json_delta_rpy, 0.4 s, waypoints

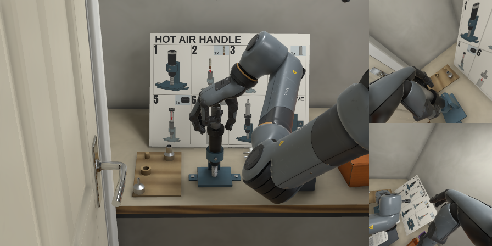R 505 -39 475, 0 0 -100, 100 0 0, 96, tips 17 -13 122, 29 106 123, 6 107 125, -18 107 121. L 609 162 152, 0 -1 -100, -52 -85 1, 45, tips 17 -16 124, 26 -77 124, 6 -78 125, -13 -40 67. Camera -388 891 909, 72 -46 -52, -54 -84 -1

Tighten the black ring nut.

{"right": {"position": {"x": -0.1, "y": 0.3, "z": -0.6}}, "left": {"position": {"x": -0.7, "y": 1.3, "z": -0.3}, "rotation": {"roll": 0.4, "pitch": 0.1, "yaw": 0.4}, "grip": 0.44, "thumb": {"thumb_x": 0.0, "thumb_y": -2.0, "thumb_z": 0.0}, "index": {"index_x": 0.0, "index_y": 2.0, "index_z": 0.0}, "middle": {"middle_x": 0.0, "middle_y": 3.0, "middle_z": -1.0}, "ring": {"ring_x": -0.3, "ring_y": -0.5, "ring_z": -0.4}}}
